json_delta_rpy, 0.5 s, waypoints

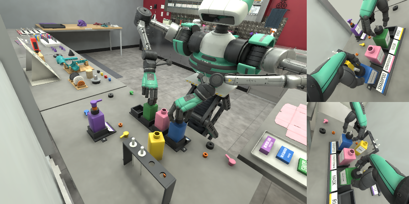R 429 -80 155, 0 0 -100, 59 81 -1, 43, tips 15 18 125, 24 76 126, 6 76 126, -10 41 66, -21 39 59. L 434 110 152, 0 0 -100, -80 60 0, 43, tips 15 -18 124, 23 -76 125, 6 -76 125, -10 -40 66, -22 -39 59. Base. Camera 901 392 561, -61 -59 -53, -73 68 8

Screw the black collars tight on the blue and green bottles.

{"right": {"position": {"x": 1.6, "y": -2.3, "z": 0.3}, "rotation": {"roll": -0.1, "pitch": 0.1, "yaw": 40.9}, "thumb": {"thumb_x": 0.0, "thumb_y": 0.1, "thumb_z": 0.0}, "index": {"index_x": -0.1, "index_y": 0.5, "index_z": 0.0}, "middle": {"middle_x": 0.0, "middle_y": 0.1, "middle_z": 0.0}, "ring": {"ring_x": 0.0, "ring_y": 0.1, "ring_z": -0.6}, "little": {"little_x": -0.1, "little_y": 0.4, "little_z": -0.5}}, "left": {"position": {"x": 1.0, "y": -1.3, "z": 0.7}, "rotation": {"roll": -0.2, "pitch": -0.4, "yaw": 40.1}, "grip": 0.46, "thumb": {"thumb_x": 0.1, "thumb_y": 0.1, "thumb_z": 0.0}, "index": {"index_x": 0.0, "index_y": -0.1, "index_z": 0.0}, "middle": {"middle_x": 0.1, "middle_y": -0.1, "middle_z": 0.0}, "ring": {"ring_x": 0.0, "ring_y": -0.1, "ring_z": 0.1}, "little": {"little_x": 0.1, "little_y": 0.4, "little_z": 0.4}}, "base": {"forward": -0.1, "left": 0.0, "turn_left": 0.0}}
